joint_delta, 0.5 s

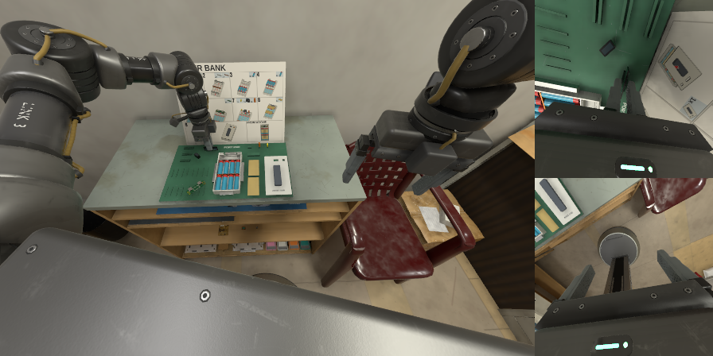R joints 153 21 -118 135 -46 39 -155, 337 -146 1171, 0 0 -100, 0 -100 0, 110. L joints 103 36 -123 82 -66 14 61, 586 354 917, 0 0 -100, 97 25 0, 11. Torso joints 744. Base. Camera 121 15 1430, 57 12 -81, 21 -98 0

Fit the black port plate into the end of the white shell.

L503500501500497502499489 B500500500
